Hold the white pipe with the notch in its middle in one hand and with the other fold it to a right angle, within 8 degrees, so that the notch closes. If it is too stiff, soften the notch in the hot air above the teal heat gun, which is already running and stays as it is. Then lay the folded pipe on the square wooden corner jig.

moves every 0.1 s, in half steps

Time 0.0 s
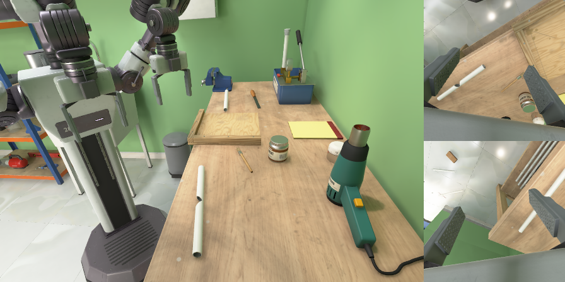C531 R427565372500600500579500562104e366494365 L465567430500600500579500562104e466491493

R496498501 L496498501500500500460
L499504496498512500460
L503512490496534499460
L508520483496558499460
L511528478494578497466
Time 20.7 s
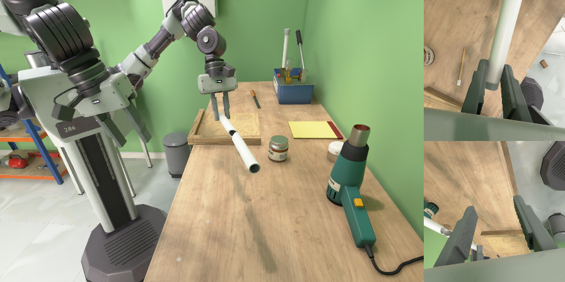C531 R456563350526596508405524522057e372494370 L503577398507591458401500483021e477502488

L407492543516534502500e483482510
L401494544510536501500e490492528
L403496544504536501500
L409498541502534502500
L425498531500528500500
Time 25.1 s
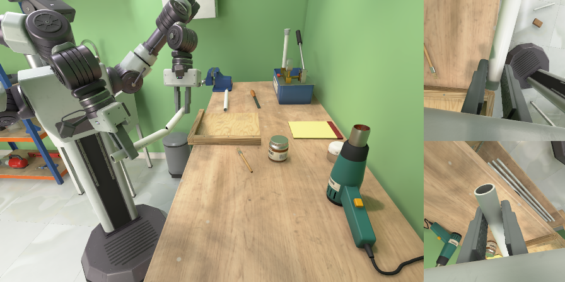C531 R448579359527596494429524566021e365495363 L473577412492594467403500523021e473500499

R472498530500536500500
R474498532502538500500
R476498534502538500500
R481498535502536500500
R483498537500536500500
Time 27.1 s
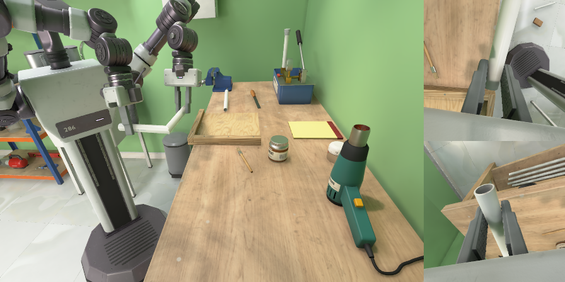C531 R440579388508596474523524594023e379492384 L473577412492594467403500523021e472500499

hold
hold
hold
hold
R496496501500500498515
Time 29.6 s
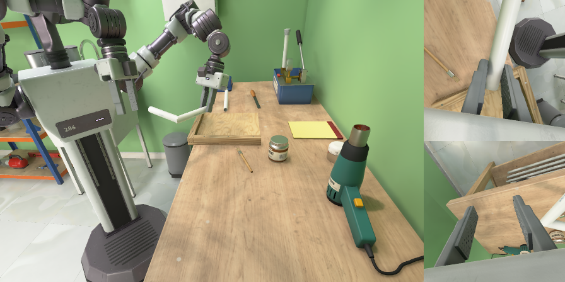C531 R439563392508596474524523594056e373485393 L490584430471591470427500569021e477509508

L541526547498538500500
L541528547500538500500
L541528547500538498500
L541530547500538498500
L541532549502538498500
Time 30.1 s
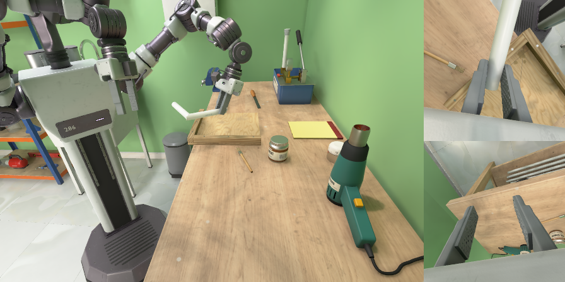C531 R439563392508596474524523594056e373485393 L502592443462591481455500589021e478506498

L543534549501536496500
L545536546501536496500
L543538549501538494500
L543538551501538494500
L541540549499536494500
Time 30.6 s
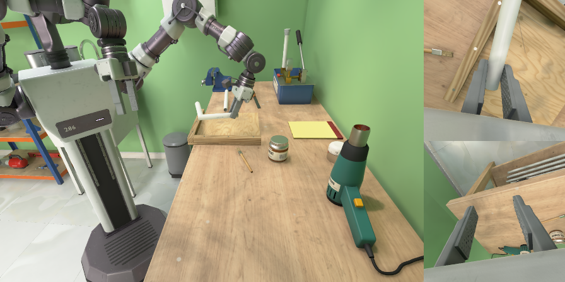C531 R439563392508596474524523594056e373485393 L514602455462592496488500599021e479503479

L541542547499534492500
L540540541499530492500
L533532534497524496500
L523522523498518498500
L510510511500510498500
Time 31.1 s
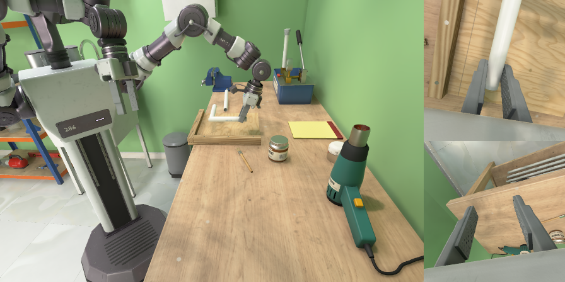C531 R439563392508596474524523594056e373485393 L524611464465594503511501599021e483510468

L501502504
hold
hold
hold
hold
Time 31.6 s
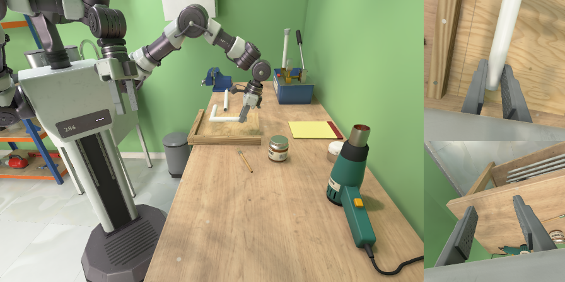C531 R439563392508596474524523594056e373485393 L524611464465594504511500599021e483510467

L494516499
L492536499502500498500
L494548499
L498544498
L498534500
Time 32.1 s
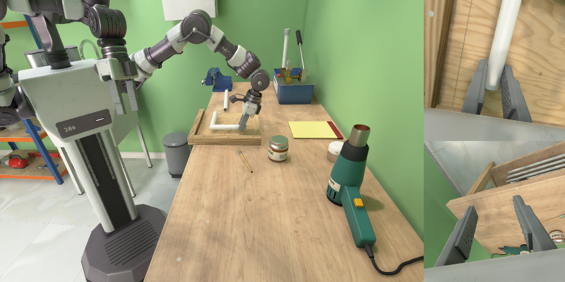C531 R439563392508596474524523594056e373485393 L523621464466594504511499599021e486515466

L496522503
L496510501
hold
hold
hold
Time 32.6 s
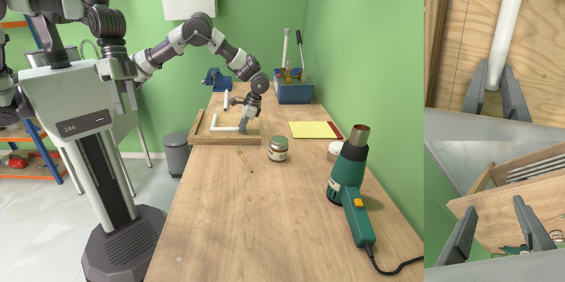C531 R439563392508596474524523594056e373485393 L523623464466594504511500599021e487517466

L498500500500502500515
hold
hold
hold
L495498497498500500505
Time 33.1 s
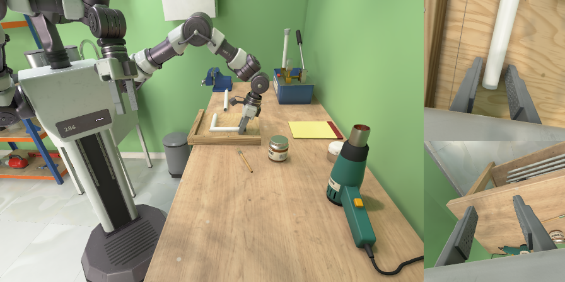C531 R439563392508596474524523594056e373485393 L523623464466594504512500599037e487517466

L500482498
L506462499
L512434498
L514414498500500500520
L514408498
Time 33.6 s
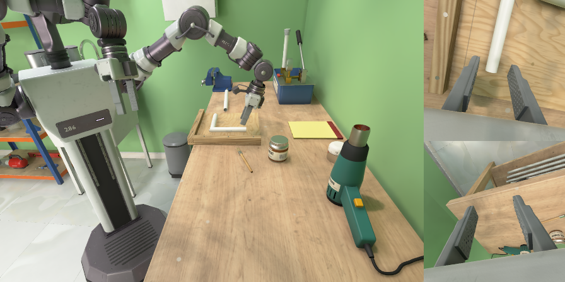C531 R439563392508596474524523594056e373485393 L527609464466594504512500599048e484511467

L516414500
L514434500
L510452501
L502474500
hold
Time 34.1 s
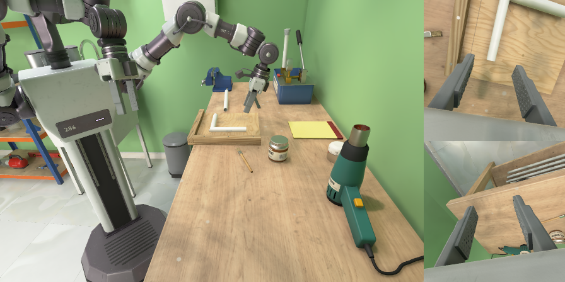C531 R439563392508596474524523594056e373485393 L530596463466594504512500599060e482507469

hold
hold
hold
hold
hold
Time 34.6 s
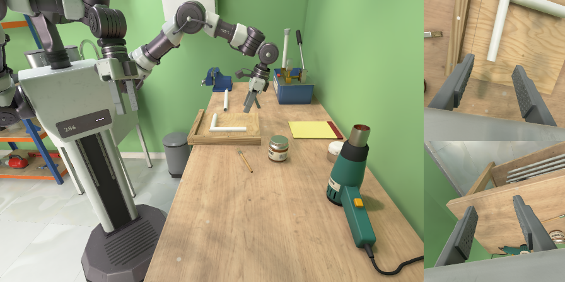C531 R439563392508596474524523594056e373485393 L529596463466594504512500599060e482507469

hold
hold
hold
hold
hold
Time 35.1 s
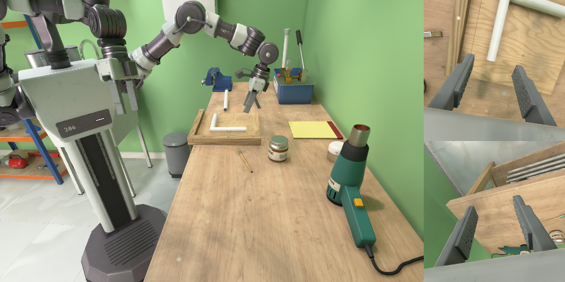C531 R439563392508596474524523594056e373485393 L529596463466594504512500599060e482507469

done
